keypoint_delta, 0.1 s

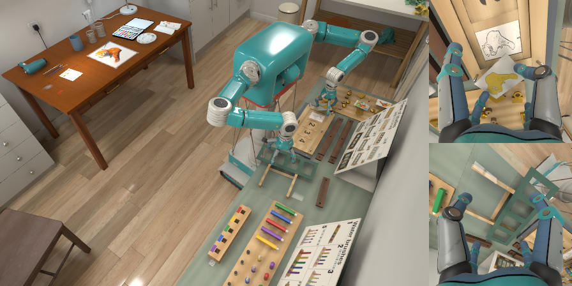R 267 1084 829, -1 100 0, 68 1 73, 118, tips 0 -66 123, 67 0 123, 0 66 123, -66 0 123. L 595 1176 1251, 0 100 1, -100 0 5, 64, tips 0 38 123, 80 0 120, 0 -40 122, -80 0 120. Base. Camera 1246, -3 77 64, 100 4 0

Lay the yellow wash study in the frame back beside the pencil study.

R500500500503501504497500497t500500500i499500500m500500500r501500500 L467500459517501513482500483t500495499i499500501m500507499r500500500 B500500500
